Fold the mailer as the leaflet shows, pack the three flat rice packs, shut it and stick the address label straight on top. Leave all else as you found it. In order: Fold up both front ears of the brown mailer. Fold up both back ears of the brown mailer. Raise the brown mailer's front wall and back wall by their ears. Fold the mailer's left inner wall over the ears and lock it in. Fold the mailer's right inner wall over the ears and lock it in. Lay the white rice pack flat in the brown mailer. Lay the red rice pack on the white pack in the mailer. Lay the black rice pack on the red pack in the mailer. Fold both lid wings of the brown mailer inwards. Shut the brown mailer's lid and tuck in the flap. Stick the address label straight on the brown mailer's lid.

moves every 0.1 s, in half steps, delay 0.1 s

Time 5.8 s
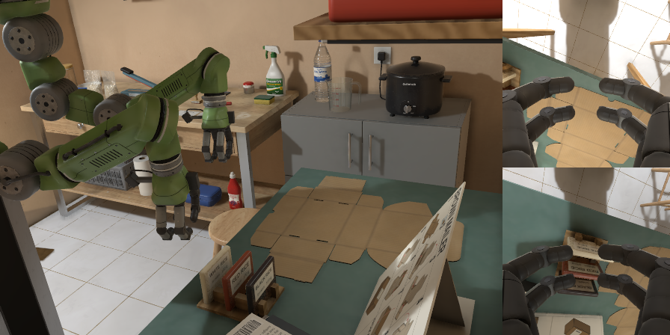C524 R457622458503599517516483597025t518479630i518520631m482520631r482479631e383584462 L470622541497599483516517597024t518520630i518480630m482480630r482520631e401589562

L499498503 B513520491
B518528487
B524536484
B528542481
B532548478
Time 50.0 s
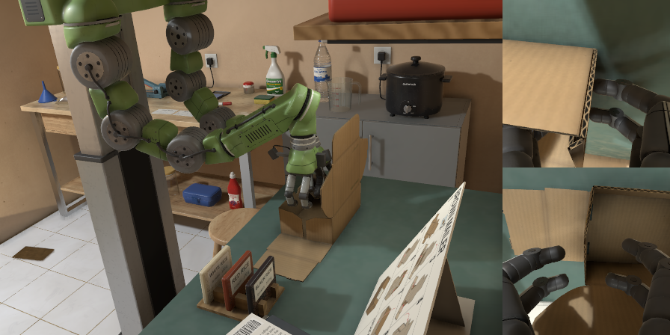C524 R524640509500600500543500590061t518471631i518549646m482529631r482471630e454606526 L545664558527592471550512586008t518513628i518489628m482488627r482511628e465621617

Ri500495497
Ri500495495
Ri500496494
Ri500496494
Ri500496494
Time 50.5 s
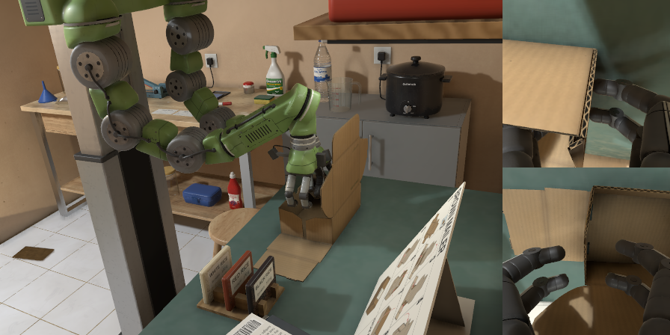C524 R524640509500600500543500590052t518471631i518540642m482529631r482471630e454606526 L545664558527592471550512586008t518513628i518489628m482488627r482511628e465621617

Ri500496494
R503498505501500498500t500507500i500498497m500497500r500503500 Lt500496498i500505497
R526498531511496496500i500494494m500491500r500508500 Li500504498m500507496r500494497
R552500560519494492500t500507500i500489496m500488500r500511500 Lt500497499i500503499m500506497r500495498
R568500578524492489500t500502500i500489496m500495500r500505500 Li500502499
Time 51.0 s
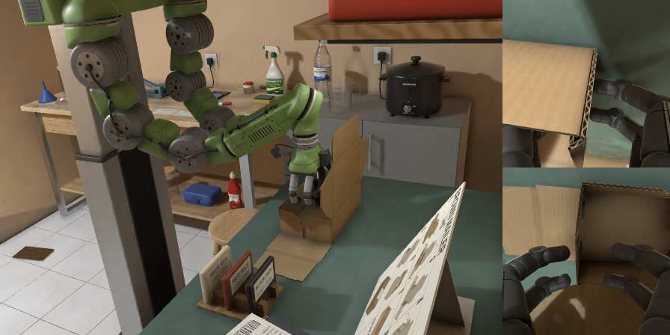C524 R526641511501600503542497590042t518476631i518534634m482527631r482474630e455606526 L545664558527592471550512586008t518513629i518489628m482488627r482511628e465621617

R570500582527492489500i500491499m500495500r500505500 Lt500498499r500496498
R568498581528492487500m500497500r500503500
R567498580528494487500t500495500i500495500 Lm500506497
R564500580523494488500i500495500 Li500502499
R560502579518496491500t500501499i500497499m500497499r500502499
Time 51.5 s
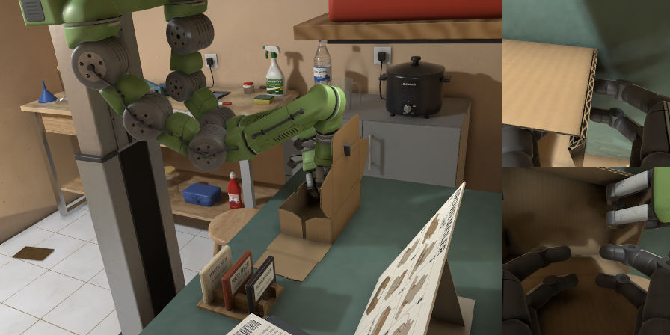C524 R546641534509596527534471589028t518476631i518521631m482517631r482483630e467606528 L545664557527592471550512586009t518513629i518489629m482488627r482511628e465621617

R554504580511498493500t500506498i500495497m500494497r500505497
R548508577t500507500i500498500m500501500r500500501
R541514574t500502500i500498500m500499500r500501500 Lm500505497r500496498
R534520563501500498500t500503499i500496499m500498499r500503499
R521530538t500505498i500492497m500493497r500507497 Lt501498500
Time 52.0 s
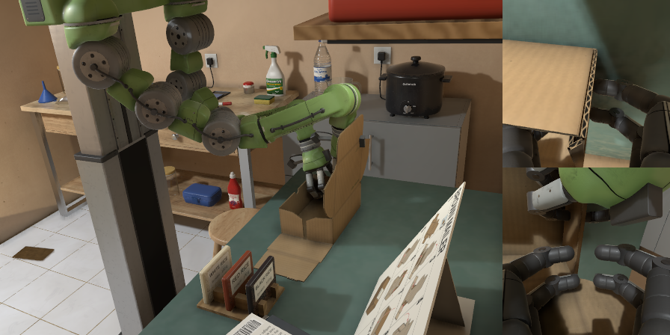C524 R559643553512594533532465588020t518481630i518516630m482515630r482485630e475599535 L545664558527592471550512586009t518513628i518488629m482488627r482511628e465621617

R507534513t500502501i500501501m500502501r500498501
R498526499r500495502 Li500502499
Rr500492503
Rm500503501r500491504
Rt500497503r500490504
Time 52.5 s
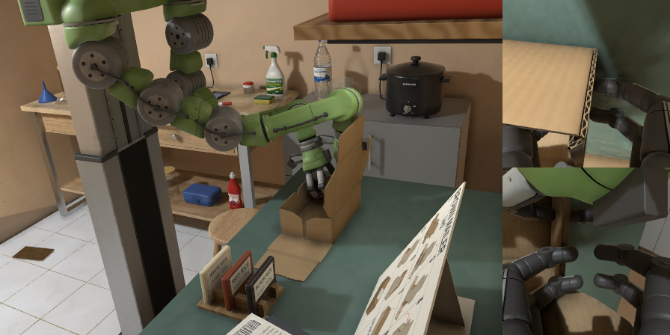C524 R561647557512594533532465588015t518485629i518516630m482516630r482488628e477598537 L545664558527592471550512586009t519513629i518488629m482488627r482511628e465621617

Rt501497503r500490505
R495516496t501497504r500489505 Lt500499499i500499500m500503498r500498499
R494526495r500489505 Lt499500500i500498501m500502500r500499500
R492536494 Lm500501500r500501500
R489544494t500496504r500489505 Lt500501501i500499500m500500501r500501501
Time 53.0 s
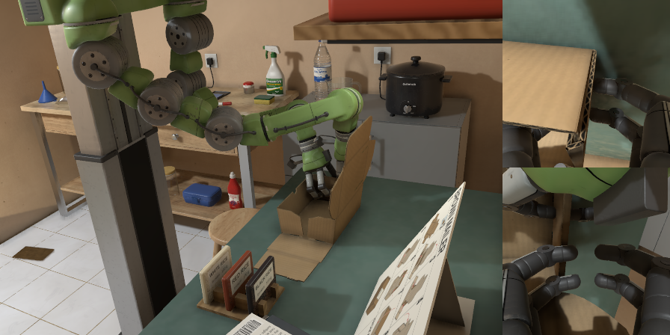C524 R561647556513594533532465588016t519485629i518517631m482517631r482486629e477597537 L545664558527592471550512586009t518513629i518488629m482488627r482511628e465621617

R488552493 Lt500499501i500502500m500502500r500499501
R489558491t500494506r500487507 Li500502500
R488564493t500492507r500485508 Li500501500m500502500
R489562494t500490508r500483509 Li500500501
R491558498t500488509r500481510 Lt500498499
